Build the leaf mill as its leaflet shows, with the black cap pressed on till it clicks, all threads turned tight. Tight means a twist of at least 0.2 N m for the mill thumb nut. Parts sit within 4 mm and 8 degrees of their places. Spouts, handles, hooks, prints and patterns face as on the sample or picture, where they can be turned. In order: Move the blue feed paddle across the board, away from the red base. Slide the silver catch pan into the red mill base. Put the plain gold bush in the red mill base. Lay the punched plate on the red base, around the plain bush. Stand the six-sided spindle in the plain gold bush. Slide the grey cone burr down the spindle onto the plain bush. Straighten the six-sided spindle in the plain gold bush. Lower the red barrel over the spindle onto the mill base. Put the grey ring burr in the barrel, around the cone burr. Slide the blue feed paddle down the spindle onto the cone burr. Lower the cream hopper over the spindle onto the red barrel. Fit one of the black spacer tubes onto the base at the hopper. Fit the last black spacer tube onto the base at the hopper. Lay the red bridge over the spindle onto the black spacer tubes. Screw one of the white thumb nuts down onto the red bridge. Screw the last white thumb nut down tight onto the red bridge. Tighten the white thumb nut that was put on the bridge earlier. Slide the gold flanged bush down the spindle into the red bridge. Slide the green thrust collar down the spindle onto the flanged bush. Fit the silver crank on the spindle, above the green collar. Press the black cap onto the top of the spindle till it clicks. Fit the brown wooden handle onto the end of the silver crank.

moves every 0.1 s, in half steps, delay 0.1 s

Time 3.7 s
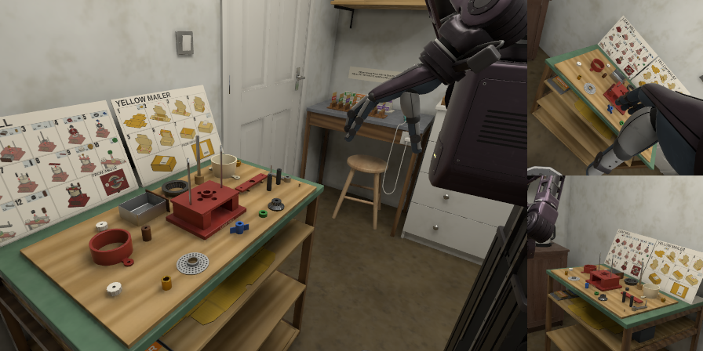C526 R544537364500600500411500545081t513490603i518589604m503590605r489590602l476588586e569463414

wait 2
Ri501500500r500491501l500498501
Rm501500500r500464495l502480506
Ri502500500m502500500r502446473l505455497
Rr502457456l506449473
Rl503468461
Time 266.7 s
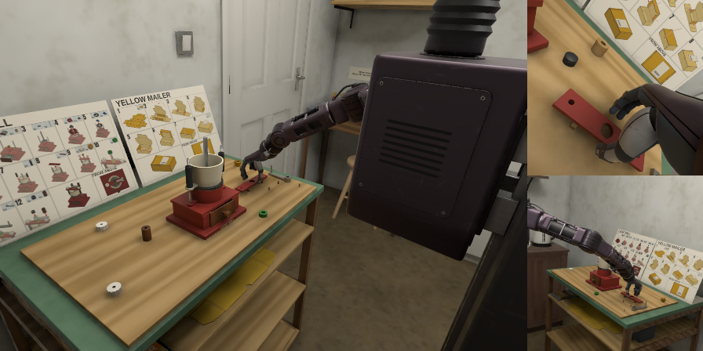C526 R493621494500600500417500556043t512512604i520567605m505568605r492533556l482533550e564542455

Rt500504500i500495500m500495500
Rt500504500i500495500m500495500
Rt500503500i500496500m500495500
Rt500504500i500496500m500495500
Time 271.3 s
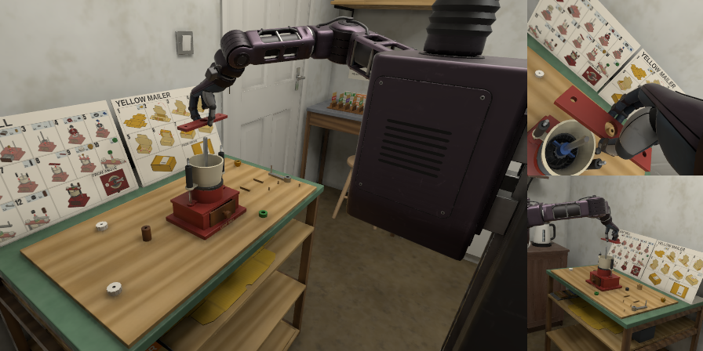C526 R461556446500600500417500556027t512518604i520558606m505558605r491533550l481535542e547506451

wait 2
R503514484497500500500
R507532474495500503500
R507542474
R505542485497500500500
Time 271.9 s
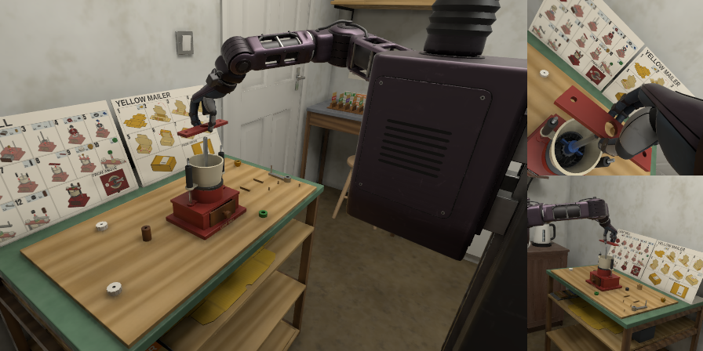C526 R462560443499600498417500556027t512518604i520558606m505558605r491532551l482535542e547508452

R502544494
R500544497
R500538500
R500530500e497512500
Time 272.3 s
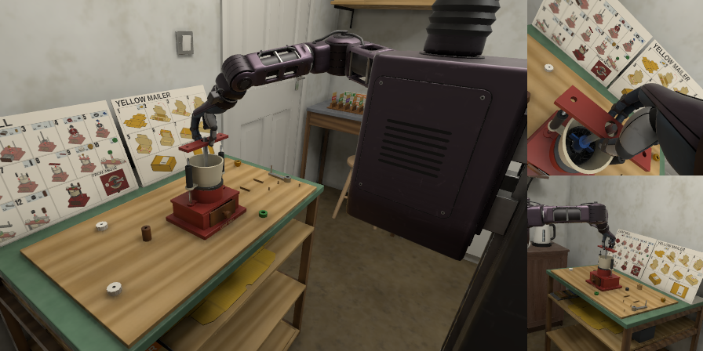C526 R462569442499600497417501556027t512518604i520558606m505558605r491532551l482535542e546513452

R500522497
R500516497
R500514497
R500512497
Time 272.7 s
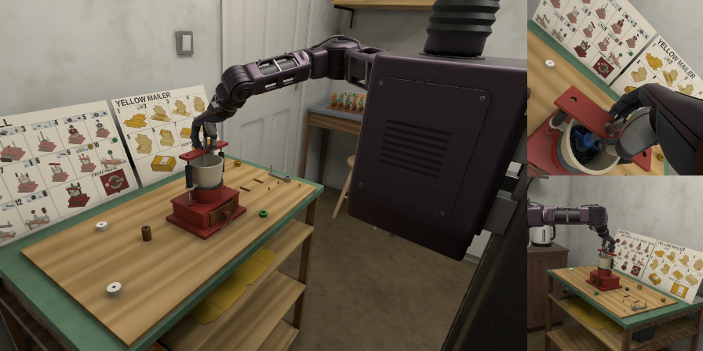C526 R462574443499600497417501556027t512518604i520558606m505558605r491532551l482535542e545515452

hold
hold
hold
hold
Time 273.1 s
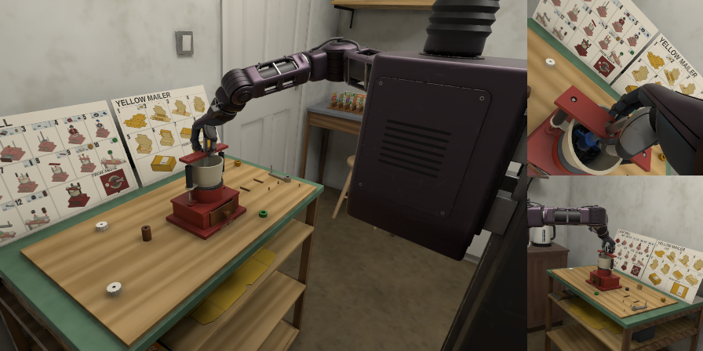C526 R462576443499600497417501556027t512518604i520558606m505558605r491532551l482535542e545516452

hold
R501508498
R503516497502500501500
R503518497
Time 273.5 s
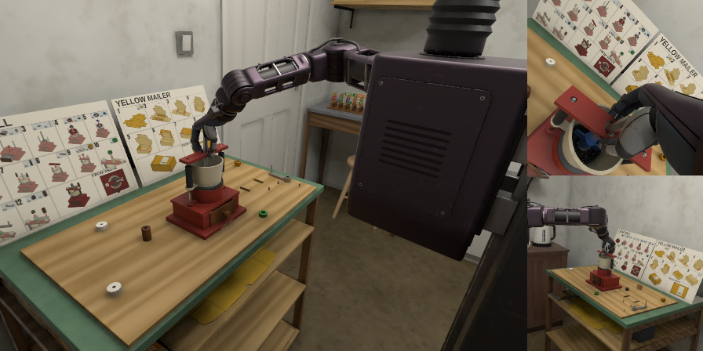C526 R462577443499600497417501556027t512518604i520558606m505558605r491532551l482535542e545517452

R501512496
R500506497
hold
hold
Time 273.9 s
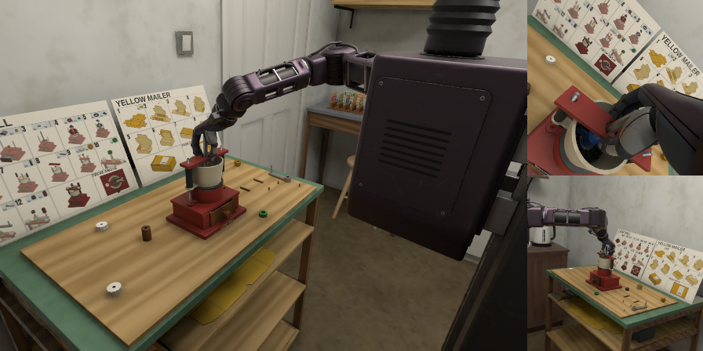C526 R462579443499600497417500556027t512518604i520558605m505558605r491532551l482535542e545519452

R500500497t501509498i500496499m500496499r500499501
Rt499500500i500499500m500499500r500500501
Rt500498500i500502500m500502500r500501500
Rt500496500i500504500m500504500r500501499
Rt500494500i500509500m500508500r500500501l500500501
Ri500507500l501498504
Rt500498500l500499503
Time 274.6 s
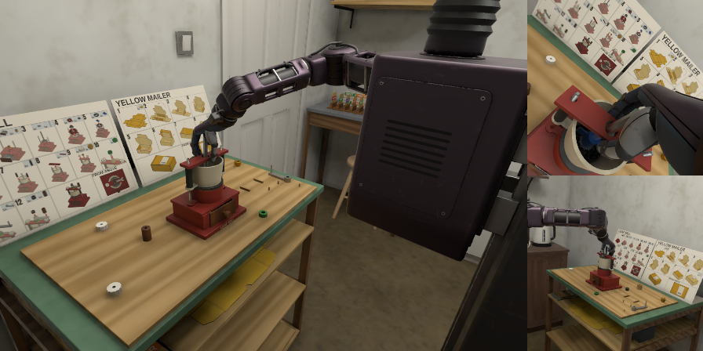C526 R462580443499600497417500556036t512514605i520563606m505563605r492532551l481535543e545519452

Ri500501500r500500501l500498505
R501490496r500501501l500500503
R500474497
R501452498r500501501l500500501
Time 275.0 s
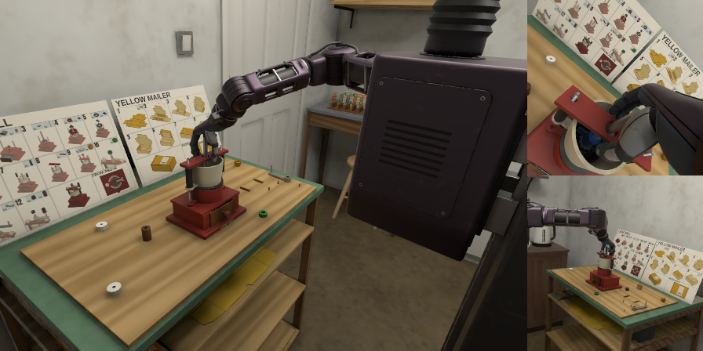C526 R462579443499600497417500556043t512512605i520567606m505567605r492532553l482533548e545519452

R501432498l500500501e508460499
R501428496r500500501e505454497
R501438496r500500501
R500460497r500501501l501499501
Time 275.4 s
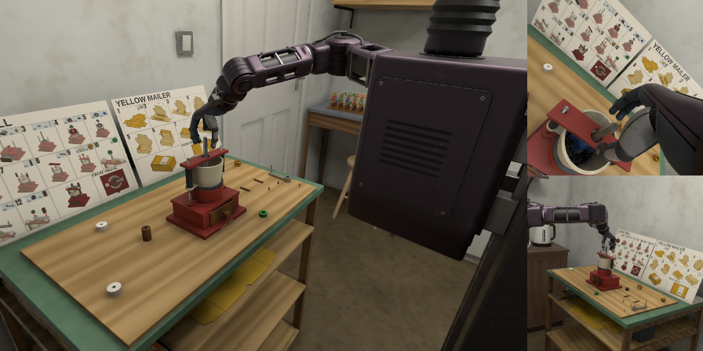C526 R462568443498600497417500556042t512512605i520567606m505567605r492533554l482534549e546512452

R500482497r500501501
hold
hold
R500482497
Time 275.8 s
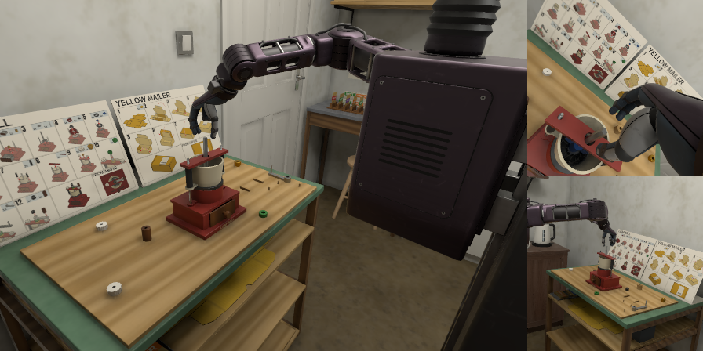C526 R462563443499600497417500556042t512512605i520567606m505567605r492534555l482533550e547509452

R500466497
R500458497
R501466496
R500478497
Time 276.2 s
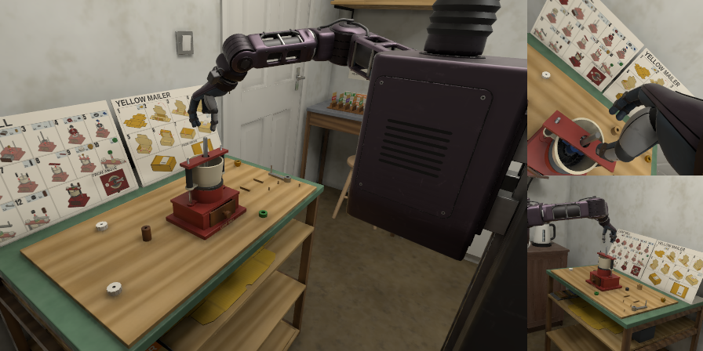C526 R462557443498600497417500556042t512512605i520567606m505567605r492534555l482533550e547507452

hold
R500498497
hold
hold
B501499504
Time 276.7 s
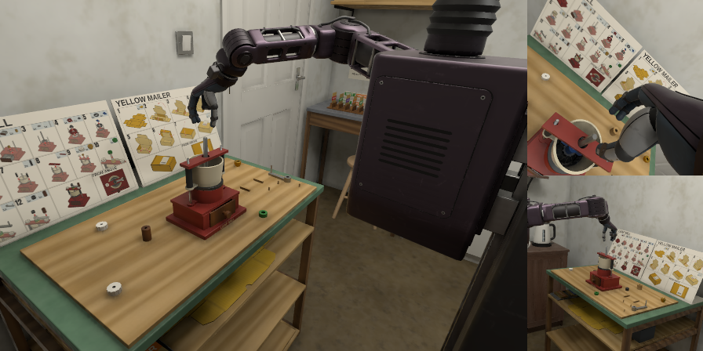C526 R462555443499600497417500556042t512512605i520567606m505567605r492534555l482533550e547506451

B505497514
B510494529
B515490544
B519488556
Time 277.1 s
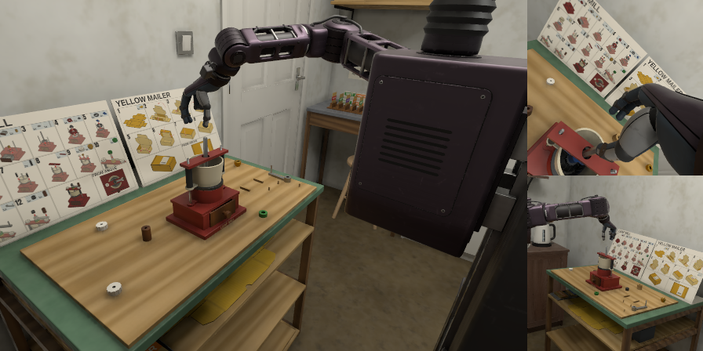C526 R456555439499600497414500551042t512512605i520567606m505567605r492534555l482533550e542506453

B522486565
B524486570
B525485573
B524486571
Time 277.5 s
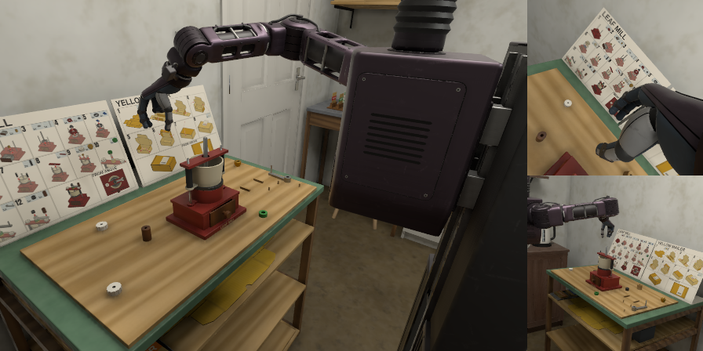C526 R434555428499600497406500534042t512512605i520567606m505567605r492534555l482533550e517506457

B522487566
B520488558
B516490546
B511493532
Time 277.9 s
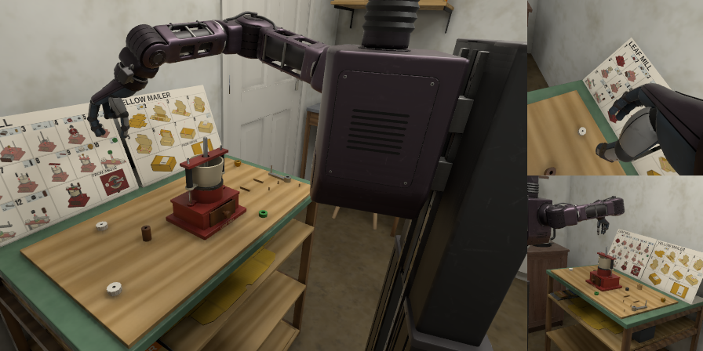C526 R416555412500600497401501515042t512512605i520567606m505567605r492534555l482533550e491506457

B505497516
hold
hold
hold
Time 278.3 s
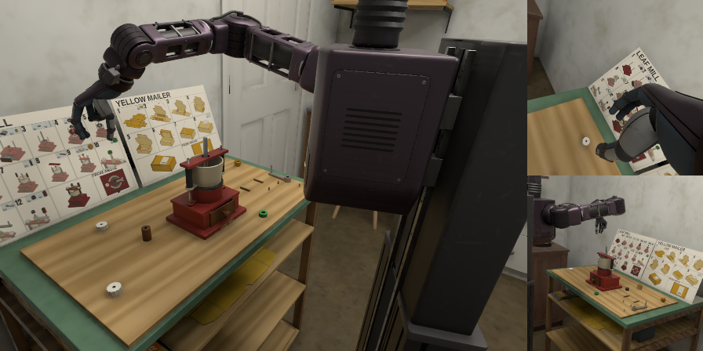C526 R412555408500600497401500511042t512512605i520567606m505567605r492534555l482533550e483505456

hold
hold
hold
hold
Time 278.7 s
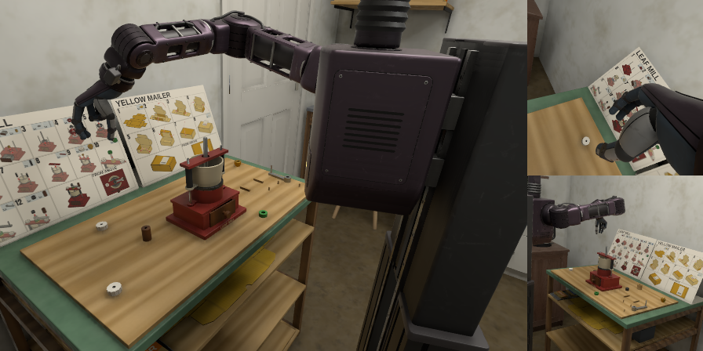C526 R412555408500600497401500511042t512512605i520567606m505567605r492534555l482533550e483506456

Rt500499500i500501500m500501500
R505502488500492500500t500493500i500507500m500507500
R507510480500482500500
R510522469500472500500
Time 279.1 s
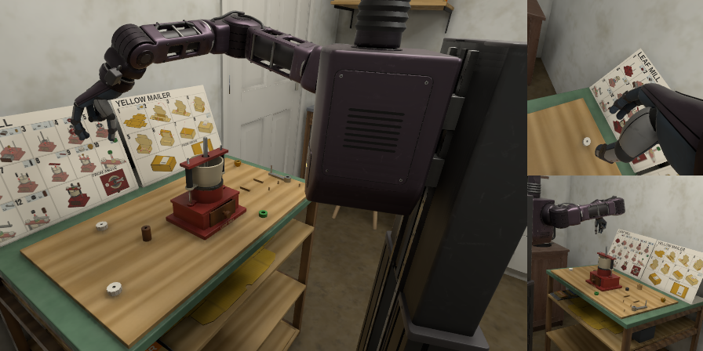C526 R412556407500600497400500508050t512508605i520571606m505571605r492534555l482533550e483506456

R513532464502466501500
R514538459502462501500
R514542459502460501500
R514544459500460500500
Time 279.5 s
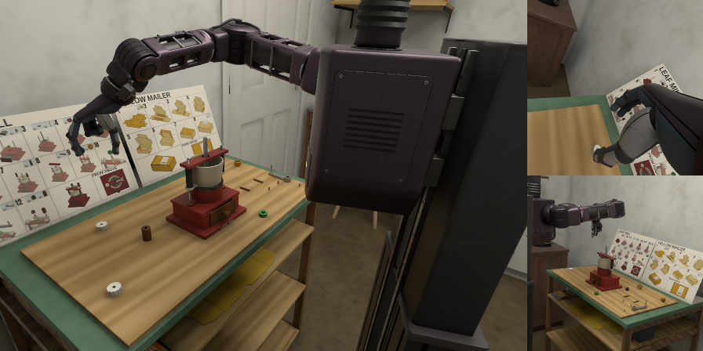C526 R415562400500600498401500484056t512505605i520574606m505574605r492534555l482533550e482510456

R515544461500460500500
R514544462500460500500e491518492
R514544462502460501500e491522492
R514544462502460501500e488524487
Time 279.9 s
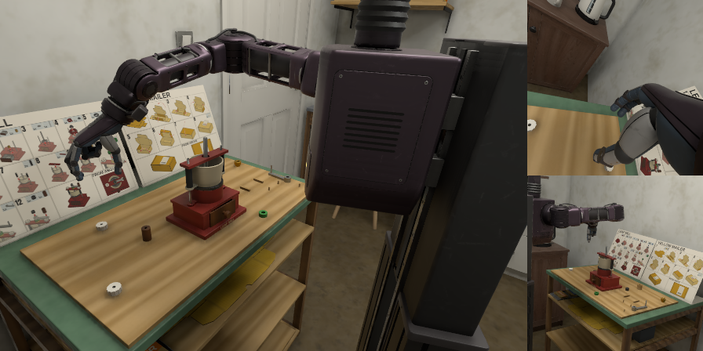C526 R417571393501600498409500458056t512505605i520574606m505574605r492534555l482533550e481515455

R514544462500460500500
R511544462500460500500
R511544462500460500500
R513546464502460501500
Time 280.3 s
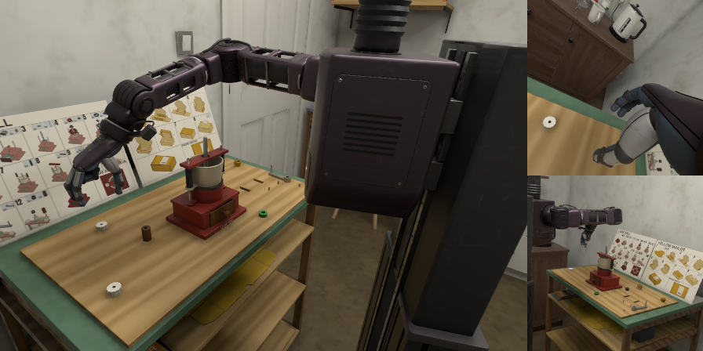C526 R419580386501600499425500434056t512505605i520574606m505574605r492534555l482533550e478520452

R513544464502460501500
R513546464499460502500
R514546462499458502500
R514546465502458501500
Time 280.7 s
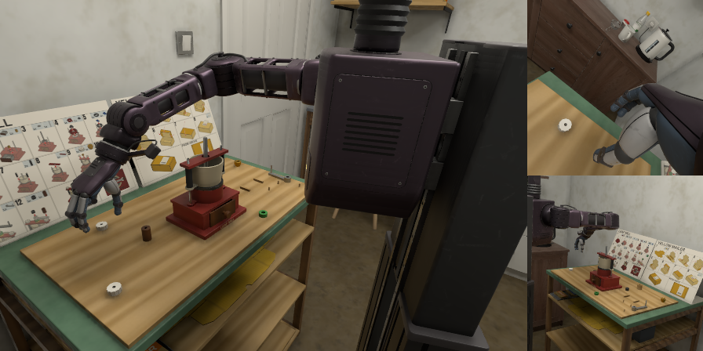C526 R422590379501600499446500416056t512505605i520574606m505574605r492534555l482533550e475527448

R513546464502460501500
R512548465502460501500e489540464
R512548468500460500500
R510546469499462502500
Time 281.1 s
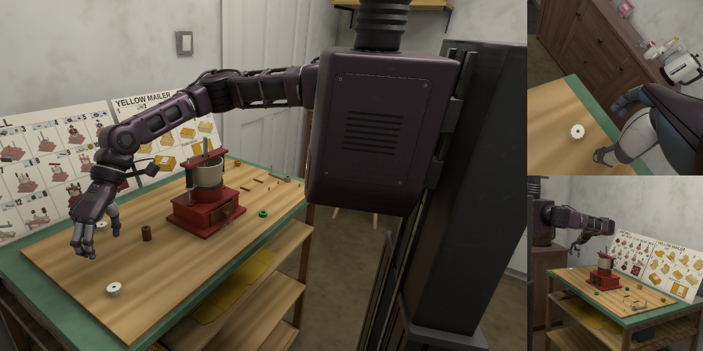C526 R424599372501600500471500404056t512505605i520574606m505574605r492534555l482533550e473537442

R511544472499466502500
R507538482500476503500
R505534491502486501500
R503520497
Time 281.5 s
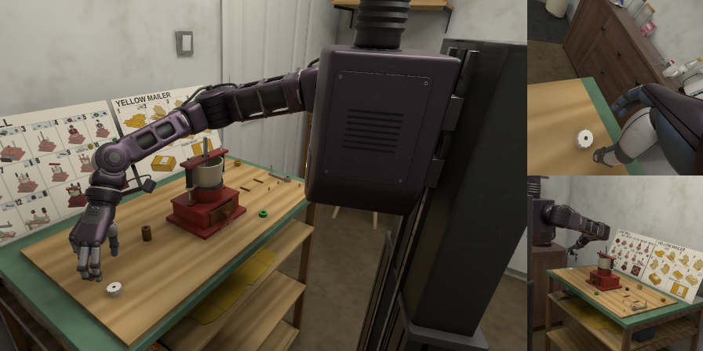C526 R425608368500600499491499400056t512505605i520574606m505574605r492534555l482533550e472545435

hold
R501500498
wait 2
R506518500t501505500i500496500m500495500
R510536501
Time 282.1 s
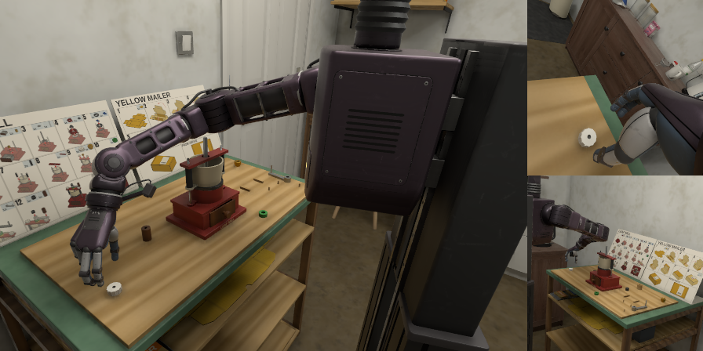C526 R425610368500600500492500400056t512505605i520574606m505574605r492534555l482533550e472547434

R510550501t500505500i500496500m500495500
R506552500t500504500i500496500m500495500
R503546500t500504500i500496500m500495500e504524483
R501536498t500504500i500495500m500495500e502516486
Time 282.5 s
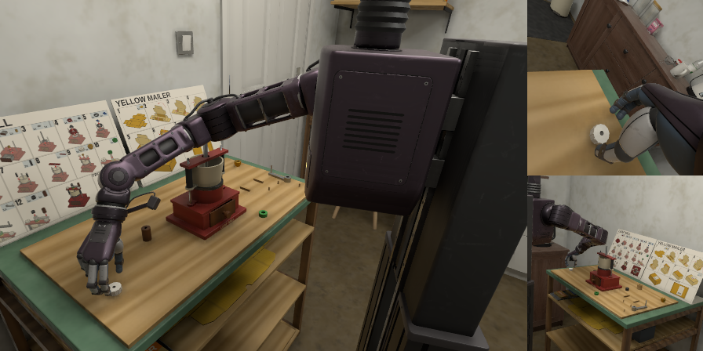C526 R427618369500600500492500400045t513510605i520569606m505568605r492534555l482533550e473552432

R501520498t500504500i500495500m500495500
Rt500504500i500495500m500495500
Rt500504500i500494500m500495500
Rt500504500i500494500m500495500
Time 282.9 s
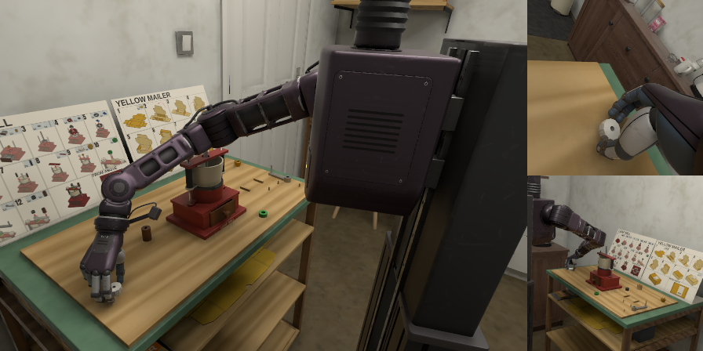C526 R427623369500600500492500400034t513515605i520563606m505561605r492534555l482533550e474554430

Rt500504500i500494500m500495500
Rt500504500i500494500m500495500
Rt500505500i500494500m500495500
Rt500505500i500494500m500495500
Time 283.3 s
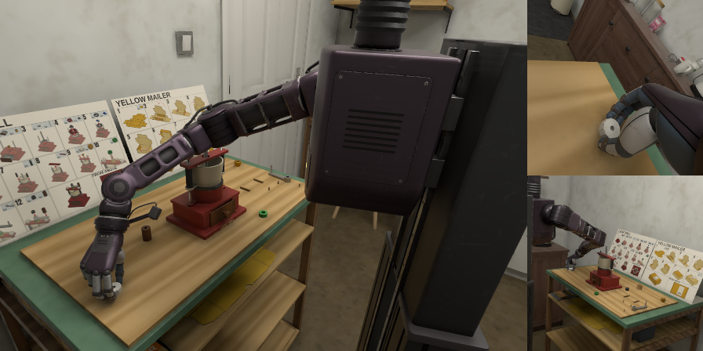C526 R427623369500600500492500400023t513520605i520556606m505555605r492534555l482533550e474554430

Rt500502499i500498499m500499499
Rt500507498i499496498m500498498r500500499
Rt501512497i499495498m500496498r500500497l500500498
Rt501514497i499494498m500495498
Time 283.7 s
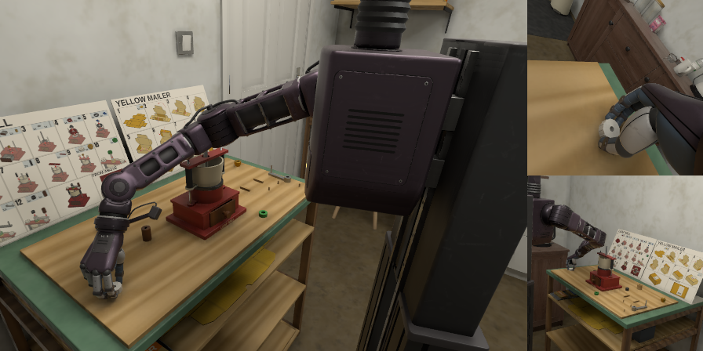C526 R427623369500600500492500400021t513520605i520553606m505553605r492534555l482533550e474554430

Rl501500498
R501488498i499493498m500495498r500500498l501500498
R503466500r500500498
R510442513r500500498l500500498
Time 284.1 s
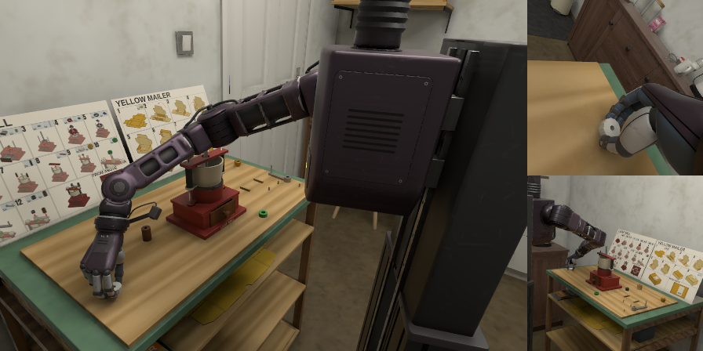C526 R427623369500600500492500400019t512521604i520554605m505553605r492534552l483533547e474554430

R520428538
R530422563t502512497r500500498l500500498
R535422575e531444587
R536422578
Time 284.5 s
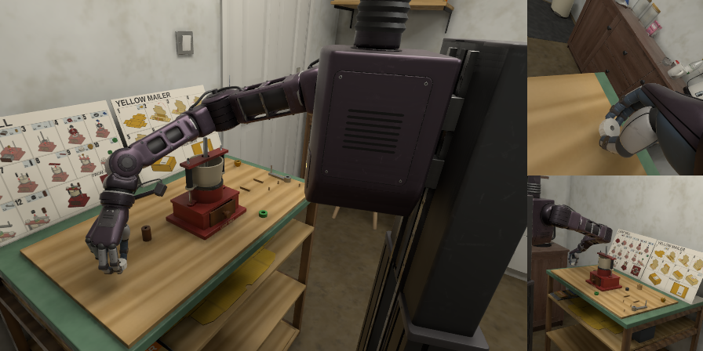C526 R430610376499600500492500400019t513521604i520554605m505553605r492534550l482533545e476546442

R537424577r500501498l500501499
R538426578
R537426579
R536426581
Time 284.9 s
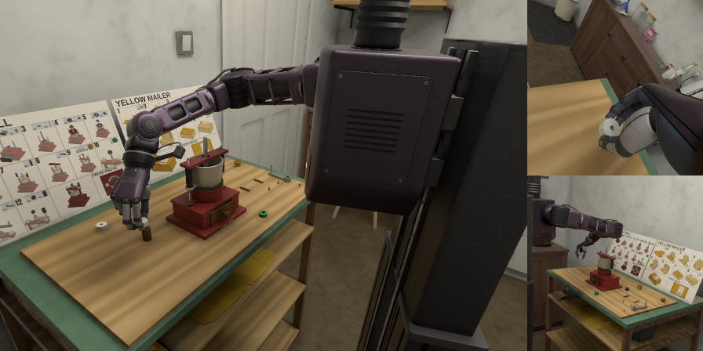C526 R437595392499600500492500400019t513521604i520554605m505553605r492534548l482534544e484536458

R539428581e560456557
R539428584
R539430584r499501499l500501499
R536434581
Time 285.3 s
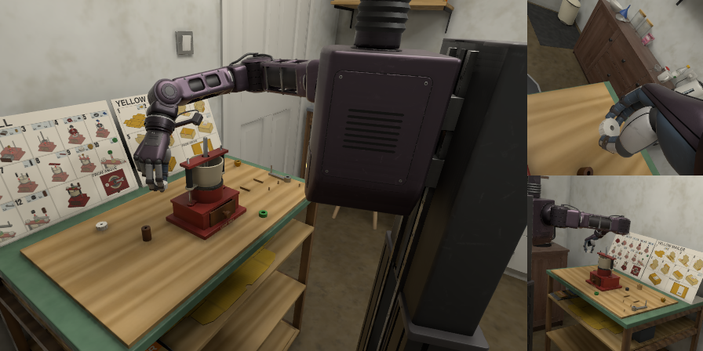C526 R444580408499600500492500400019t513521604i520554605m505553605r492534548l482534544e497528470

R536438578
R530452566
R524470549
R515486529
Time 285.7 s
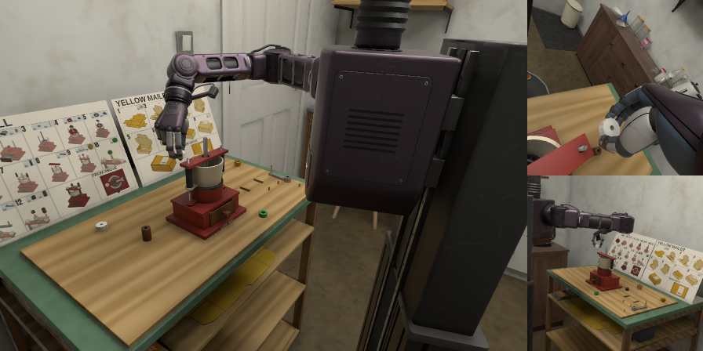C526 R451569424499600500492500400019t513521604i520554605m505553605r491535547l482535543e509524477

hold
hold
hold
hold
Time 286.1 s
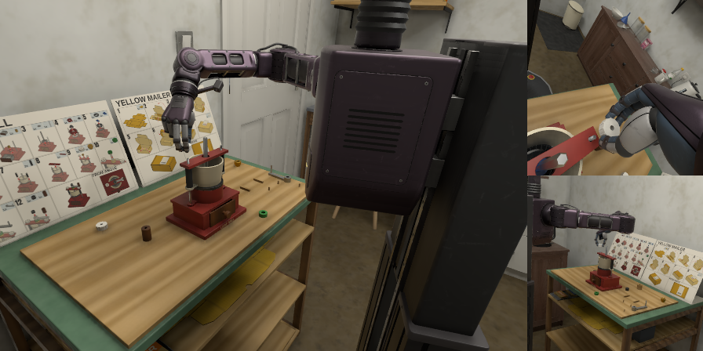C526 R453567428500600500492500400019t513521604i520554605m505553605r491535547l482535543e512523478

hold
R505512504502500504500
R506524508503500505500
R506526508502500504500
R503520503
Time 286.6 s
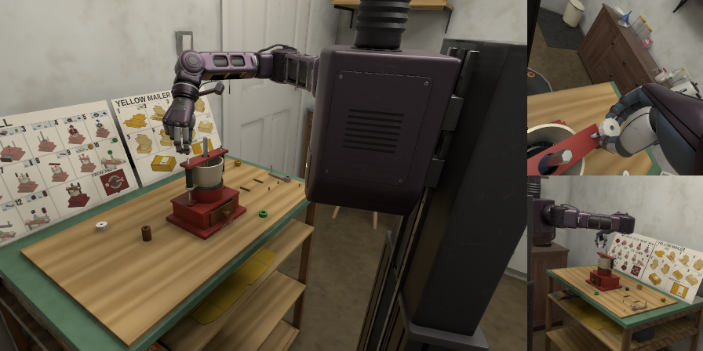C526 R453569429498600501492501400019t513521604i520554605m505553605r491535547l482535543e513524479

R501516498e500500500
R501516496
R501514496
R501516498
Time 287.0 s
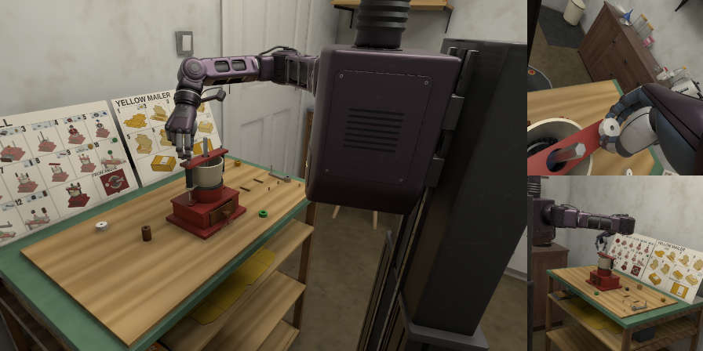C526 R454573429497600501492500400019t513521604i520554605m505553605r491535547l482535543e514525479

hold
hold
R501500498
hold
hold
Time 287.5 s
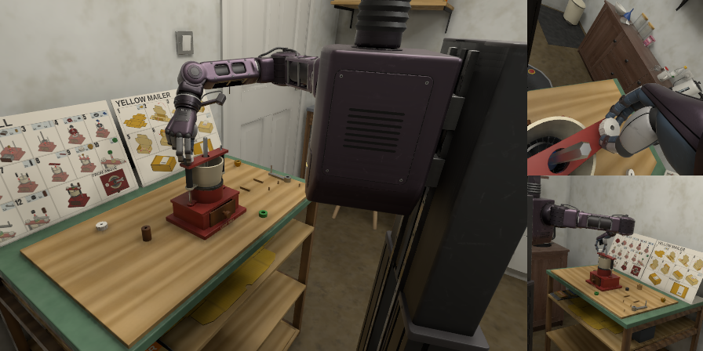C526 R454575429497600501492500400019t513522604i520554606m505553605r491535547l482535543e514526479

R503498497500500497500
R503496497498506496500
R501496496498544496500
R503496497500584497500
R503496497500604500500
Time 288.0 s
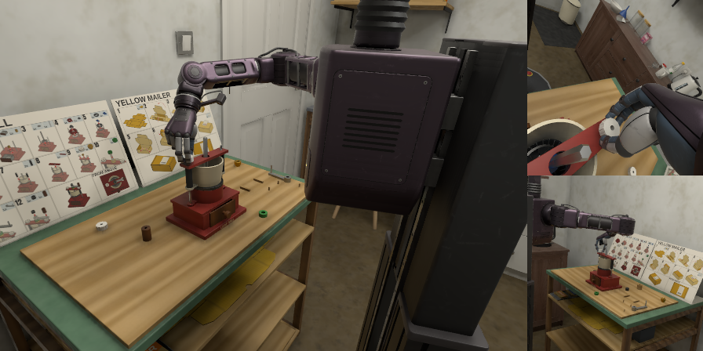C526 R454575429500600500482500402019t513522604i520554605m505553605r491535547l482535543e515525479

R503496497499604502500
R503498497499602502500
R503498497500602500500
R503498497500604500500
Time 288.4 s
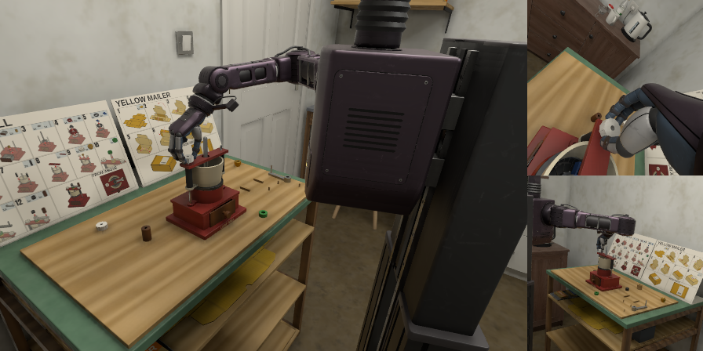C526 R454575429500600500423500436019t511522604i520554606m505554605r491535547l482535543e525524482

R503498497500610500500t505512497i498492498r500501500
R503496497500604503500
R501496496500586503500e445494487
R502498494502568501500e441474483
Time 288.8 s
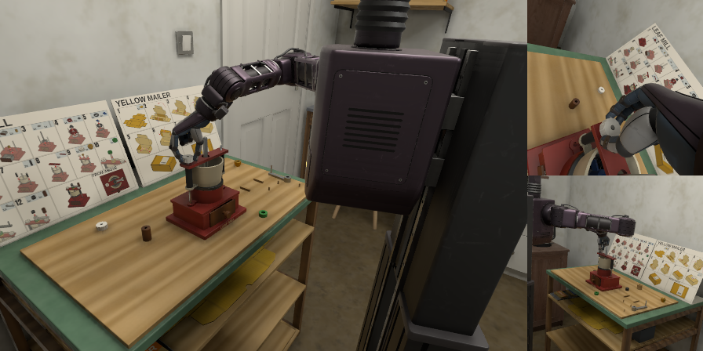C526 R454575430500600500400500503019t512522604i520554606m505554605r491536547l482535543e521526481

R501498493501558498500
R502498491500560497500e420384455
R502498494501574498500e405344429
R503496497503588500500e402348400
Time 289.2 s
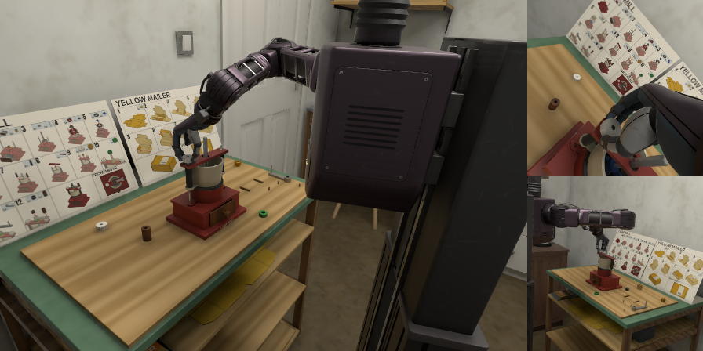C526 R454575429500600498411501545019t511523604i520554606m505555605r491536547l482535543e508515476

R503496497504602498500e406378385
R504496498503610497500e419406377
R504498498501616498500t505510498i499490497m500492498e432422373
R503496497501616498500e449440382
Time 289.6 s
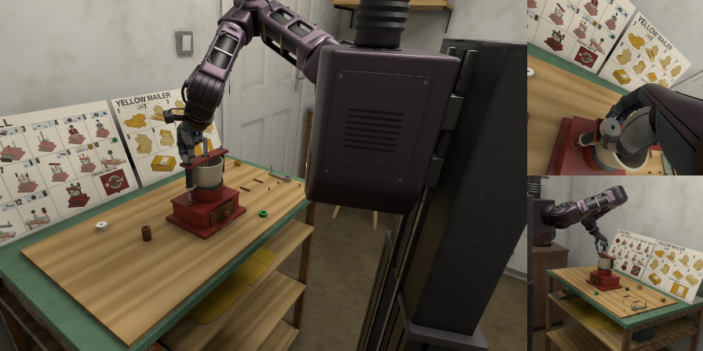C526 R454575429500600499457501590019t513523604i520555606m505555605r491536547l482535543e490490455

R503496497501582498500e469466420
R501496496500540500500
hold
hold
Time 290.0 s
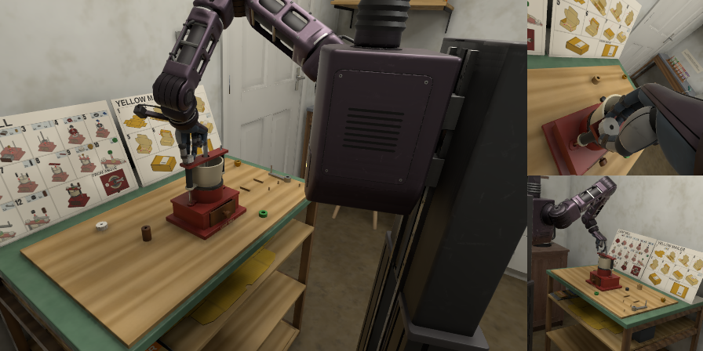C526 R454575430500600500512500599019t514522605i520554606m505553606r491536547l482535543e483482439

Rt501512497m500495498
Rt501507498i499494498m500497499
R501498496t500501500i500499500m500499500
Rt500498500i500502500m500502500
Rt500496500i500504500m500504500
Rt500493499i500508499m500509499r500499501l500500501
